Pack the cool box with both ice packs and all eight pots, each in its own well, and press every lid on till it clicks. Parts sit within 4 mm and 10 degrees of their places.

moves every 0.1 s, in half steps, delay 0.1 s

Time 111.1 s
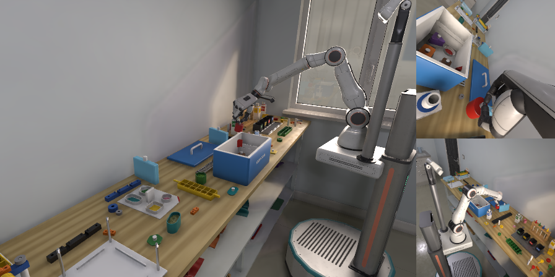C521 R553616649478596519420493440000t524552655i526579656m510564588r485562579l469560572e676513616

R484452394504460501500
R480476380503458503500t501508496
R479492374503456503500
R479498374503458503500
R478500373501458504500
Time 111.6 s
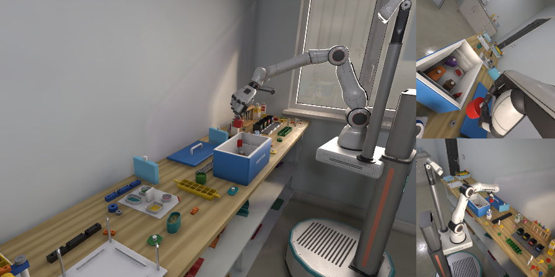C521 R547607619470594514448496414000t524552655i526579656m510564588r485562579l469560572e672514610

R479500376501460504500
R479498376501462504500
R479498374501464504500
R480500378499468504500
R482502393499476504500
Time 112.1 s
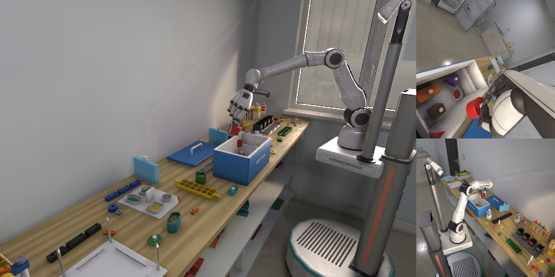C521 R539607585463593505481498402000t524552655i526579656m510564588r485562579l469560572e663518603

R486504417497486503500
R492504442498492501500
R498502470
hold
R504498501
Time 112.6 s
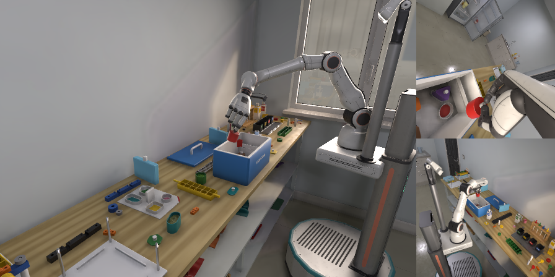C521 R536608568462593501491498400000t524552655i526579656m510564588r485562579l469560572e659521599

hold
hold
hold
hold
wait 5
R503512505499500496500
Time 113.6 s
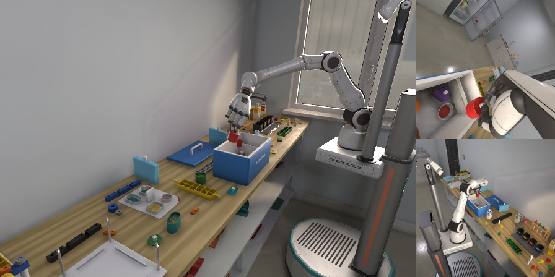C521 R536608568462592501491497400000t524552655i526579656m510564588r485562579l469560572e659521600

R504532507497500487500
R503558505496500484500
R499576502498500485500
R500590500498500491500
R502596501
